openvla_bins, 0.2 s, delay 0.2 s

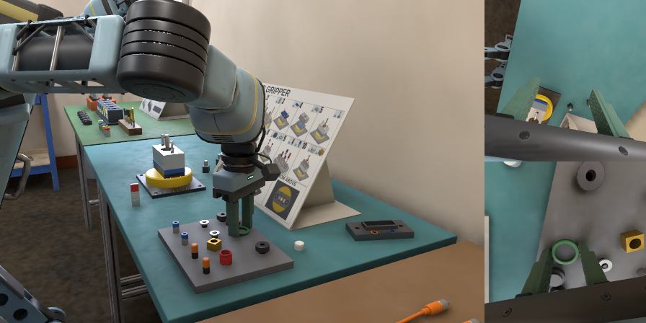R -3 128 828, 1 96 28, -58 24 -78, 36. L -310 -299 1319, 1 96 28, 81 -17 56, 68. Base. Camera 381, -1 -96 -28

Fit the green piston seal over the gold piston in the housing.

126 110 127 128 128 128 59 128 128 128 128 128 128 157 128 128 128
